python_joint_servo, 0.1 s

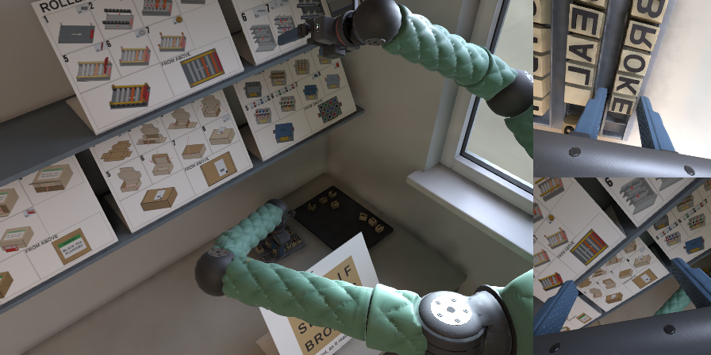R joints 115 -14 -52 80 56 -93 86, 589 440 945, 69 52 -51, 29 -84 -46, 110. L joints 80 61 -108 90 84 -63 -34, 768 505 34, 0 0 -100, -91 -42 0, 36. Torso joints 872. Base. Camera -372 644 1442, 74 -8 -67, -15 -99 -5
right.servo_j([2.000, -0.248, -0.913, 1.400, 0.985, -1.614, 1.498])
right.gripper.move(0.110)
left.servo_j([1.399, 1.059, -1.887, 1.570, 1.464, -1.106, -0.587])
left.gripper.move(0.036)
torso.move(0.872)
base.move(0.000, 0.000, 0.000)

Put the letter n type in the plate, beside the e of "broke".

left.servo_j([1.409, 1.066, -1.881, 1.582, 1.464, -1.121, -0.584])
